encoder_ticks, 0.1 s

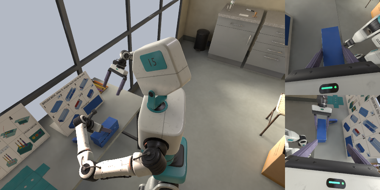R joints 76 89 -62 116 -63 71 -34, 423 -296 1057, 31 53 -79, 87 -50 1, 128. L joints 67 12 -74 76 -86 78 -50, 426 -89 871, -28 -47 -83, -93 34 12, 76. Torso joints 363. Base. Camera 30 614 1919, 13 -71 -69, -98 -18 0
2913,3060,1346,3364,1327,2853,1659,128,2805,2180,1210,2915,1074,2940,1483,76,363,0,0,2048

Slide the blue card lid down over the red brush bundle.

2913,3060,1346,3364,1327,2853,1659,128,2796,2189,1215,2917,1081,2935,1471,71,363,0,0,2048
